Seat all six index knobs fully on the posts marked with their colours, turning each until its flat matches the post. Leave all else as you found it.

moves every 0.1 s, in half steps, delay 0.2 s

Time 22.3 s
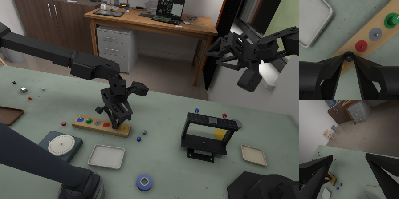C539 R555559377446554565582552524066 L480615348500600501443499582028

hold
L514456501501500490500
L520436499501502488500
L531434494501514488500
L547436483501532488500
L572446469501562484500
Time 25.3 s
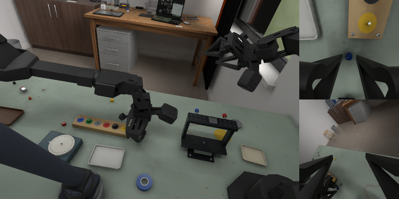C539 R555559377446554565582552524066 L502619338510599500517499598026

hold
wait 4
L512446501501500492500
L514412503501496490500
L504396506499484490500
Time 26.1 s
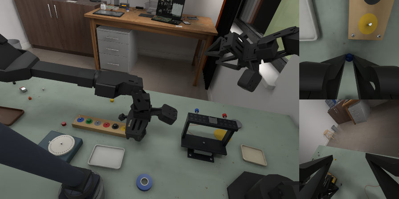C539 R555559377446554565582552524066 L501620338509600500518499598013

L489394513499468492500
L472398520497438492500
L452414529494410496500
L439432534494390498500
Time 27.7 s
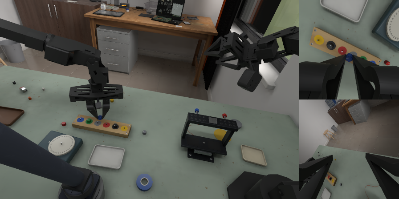C539 R555559377446554565582552524066 L464607350497600503409499459013

L436480523508396497500
L448484520508418495500
L463488515506442494500
L477492512504464494500
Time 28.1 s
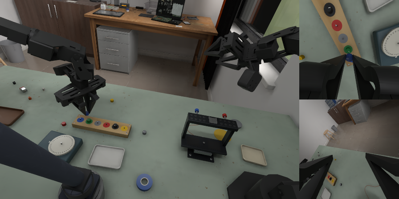C539 R555559377446554565582552524066 L452607353493600504453500412013

L489494507502480496500
hold
L500486506
hold
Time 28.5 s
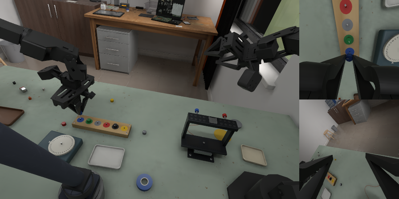C539 R555559377446554565582552524066 L448608354492600505471502404013

hold
L502498502
L500508500500498498500
L500516500
L498520500
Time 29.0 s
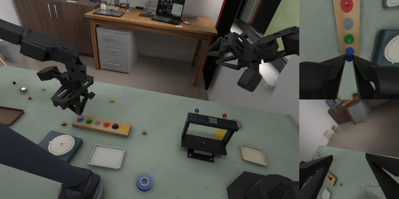C539 R555559377446554565582552524066 L448609354492600505472502404013

L498518500
L500514500
L502510500
L502510500
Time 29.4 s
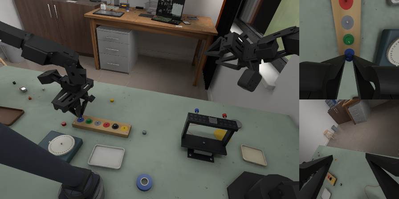C539 R555559377446554565582552524066 L447612354492600504472502404013

hold
hold
hold
hold
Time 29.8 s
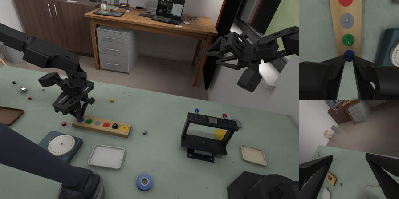C539 R555559377446554565582552524066 L447614354492600504472502404013

L504502500
L506506502
L506510500
L506508500
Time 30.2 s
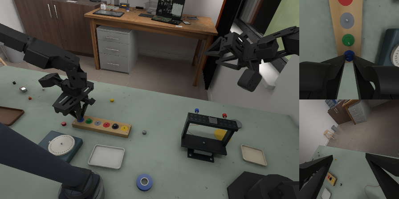C539 R555559377446554565582552524066 L447615354491600504472502404013

L506506500
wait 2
L508494501
L510484501500500496515
L510482501
hold
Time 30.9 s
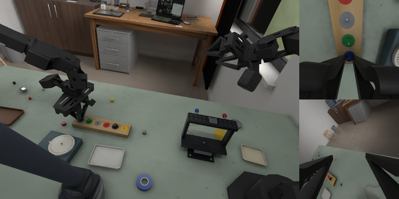C539 R555559377446554565582552524066 L447615354491600504472502404019

hold
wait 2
L520462503503502490500
L524446506503502488500
L529442516503500490500
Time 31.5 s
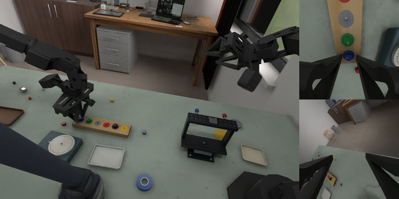C539 R555559377446554565582552524066 L447615354490599504472501404028

L532446530501498492500
L542454553501496490500
L554462580501492490500
L565472597501492488500
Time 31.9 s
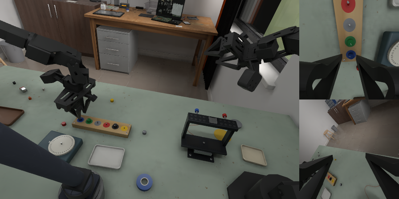C539 R555559377446554565582552524066 L450610357492600504473502404028

L572476606499490488500
L574484608499490488500
L574490608499490488500
L569496597501492488500
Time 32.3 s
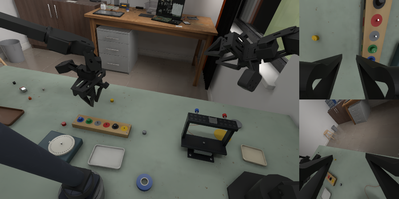C539 R555559377446554565582552524066 L459608372496600503477502403028

L560498587501494488500
L547498566501496490500
L536496549
L526490530503498492500
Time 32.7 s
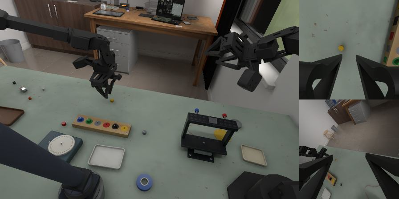C539 R555559377446554565582552524066 L468611385499600502481502402028

hold
hold
L511480509502500494500
hold
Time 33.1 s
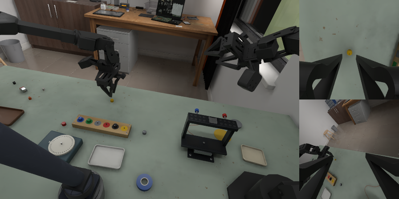C539 R555559377446554565582552524066 L470612388500600502482502402028

L509482509
L506496504500498496500
L502510500
L500520500
L498526498500498498500
L500524500
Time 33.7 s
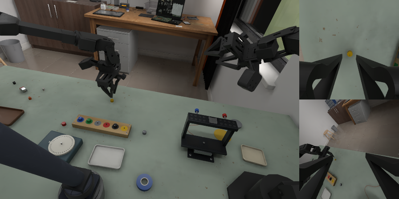C539 R555559377446554565582552524066 L470614388501600502482502402028

L502518500
L502510500
L502504500
hold
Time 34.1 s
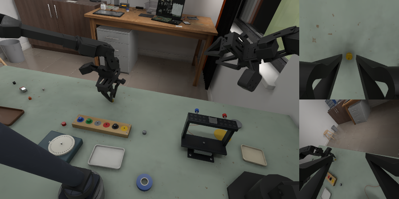C539 R555559377446554565582552524066 L470619387500600502482502402028

hold
hold
L504490500500498498472
hold
hold
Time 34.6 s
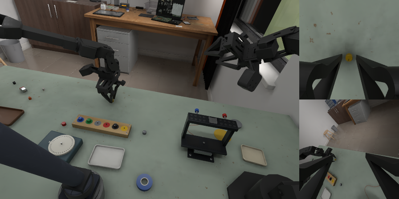C539 R555559377446554565582552524066 L469620387500600501482501402028

hold
L506488502
hold
hold
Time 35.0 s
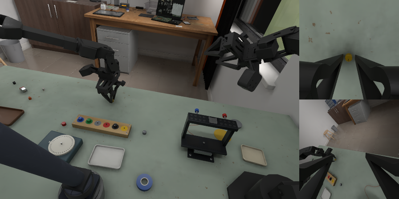C539 R555559377446554565582552524066 L469620387500600501483501402015

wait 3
L512452505503498492500
L516418507505500490500
L520394499507512488500
L529380492507530486500
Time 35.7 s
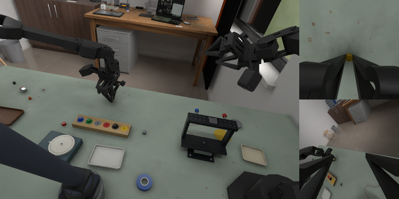C539 R555559377446554565582552524066 L469619387499600500483500402013

L534390472507562488500
L540410451507590490500
R502486504504502500500 L543436437504610494500
L543458429504620496500
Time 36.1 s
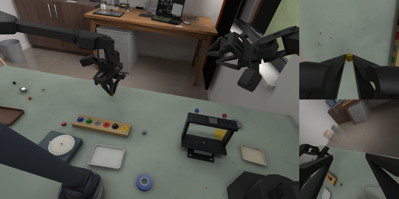C539 R555559377446554565582552524066 L471609384500600501457501410013

L543466429502624496500
L543472429502624496500
R500484504 L543476429502624496500
L543480429502624496500
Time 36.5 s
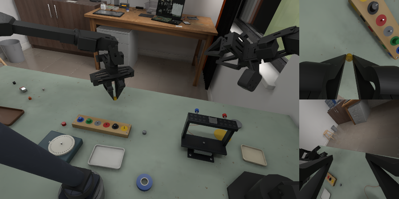C539 R555559377447554565582552524066 L476606373500600501409500459013

L544480427502624496500
L544478427502624496500
L544478427504622496500
L544480427504622496500
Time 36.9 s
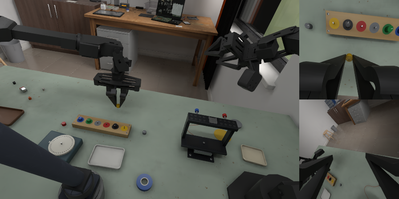C539 R555559377447554565582552524066 L481606362500600501404500529013

L539482431502614496500
L537484439502602496500
L534486452502580494500
L529490466503558492500
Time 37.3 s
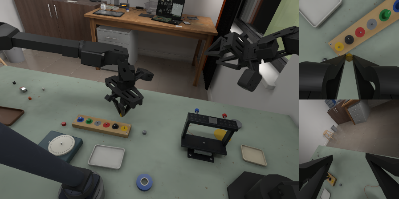C539 R555559377447554565582552524066 L486607351500600502442499582013

L518496477500536494500
L507500486500520496500
L503500492500510498500
hold
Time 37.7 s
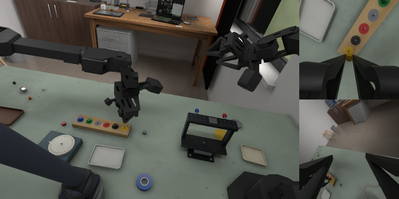C539 R555559377447554565582552524066 L489608347501600502465499594013

hold
hold
L502498496500502498500
L502504498498500498500
L502510498
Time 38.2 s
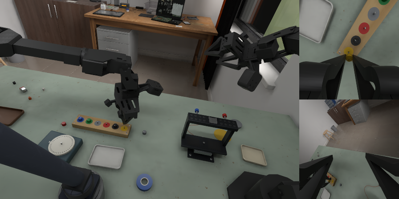C539 R555559377447554565582552524066 L488609347500600502466499594013

L502510498
L502508500
L502506500
L502504500
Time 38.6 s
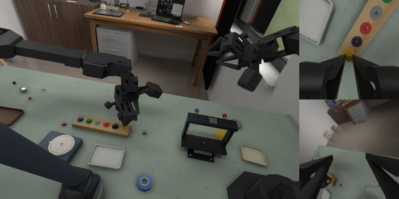C539 R555559377447554565582552524066 L488612347500600501466499594013

L502502500
L504500502
hold
hold
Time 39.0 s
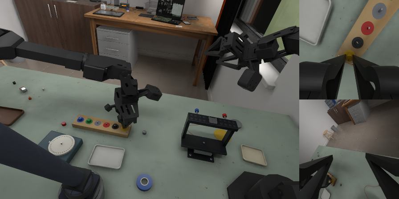C539 R555559377447554565582552524066 L488614347500600501466499594013

hold
L504496500
L504502500
L504506500
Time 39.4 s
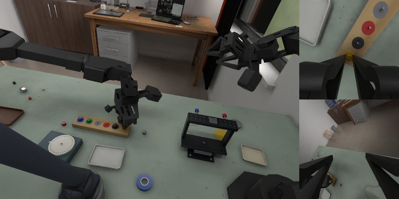C539 R555559377447554565582552524066 L488615347500600501466499594013

L504506500
L504506500
hold
hold
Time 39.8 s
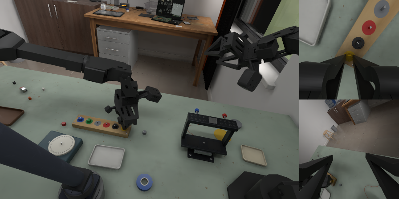C539 R555559377447554565582552524066 L488615347500600501466499594013

L506492500500500496500
L506480500500500496515
L506478500
hold
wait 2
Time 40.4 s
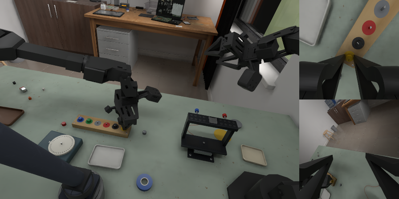C539 R555559377447554565582552524066 L488615347500600501466499594027

hold
L514454501501500490500
L518434501501500488500
L526432500501504486500
L540436499503508484500
L564444497506516474500
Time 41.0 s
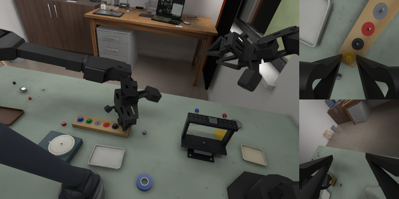C539 R555559377447554565582552524066 L488614347499600501466499594028

L587456494508522469500
L595476489508526467500
L591484487508524467500
L575486488506518472500
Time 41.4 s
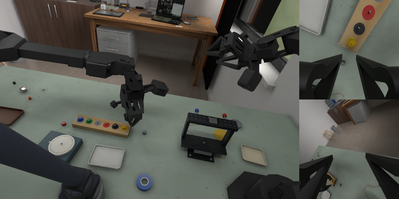C539 R555559377447554565582552524066 L498610347511599503475500597028

L557486492506512478500
hold
L524478496503506488500
hold
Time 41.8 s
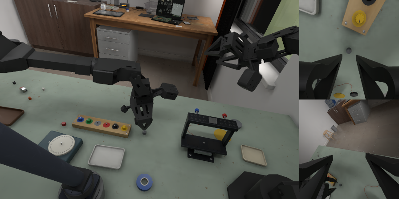C539 R555559377447554565582552524066 L506612346521598505482499598028

hold
L508490497500500496500
L504506498500500498500
L502516500
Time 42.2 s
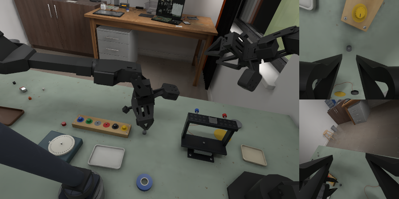C539 R555559377447554565582552524066 L507612346522597505483499599028

L502520500498498498500
L502518500
L504512500
L504504502500498498500
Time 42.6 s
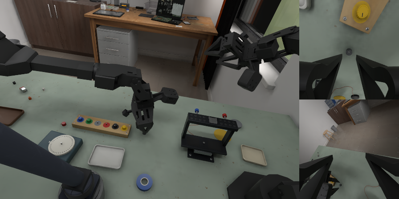C539 R555559377447554565582552524066 L507617346521598504483499599028

L504498502
hold
hold
L504486502500500496472
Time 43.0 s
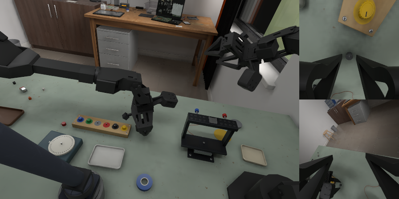C539 R555559377447554565582552524066 L506619346520598504483499599028

hold
hold
hold
hold
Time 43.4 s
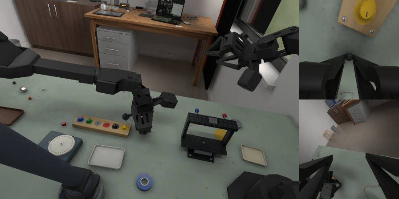C539 R555559377447554565582552524066 L506619346520598504483499599013

hold
L510446503501500492500
L512412505501498490500
L499396508499486492500
L485386513498468494500
L463392517496438496500
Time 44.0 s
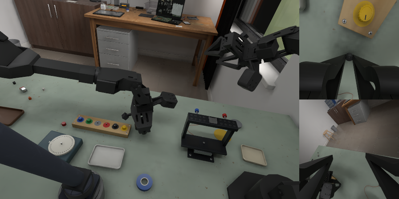C539 R555559377447554565582552524066 L505617346518598504481499598013

L436408521494412498500
L420428524494392500500
L412440526494384498500
L408450525498378496500
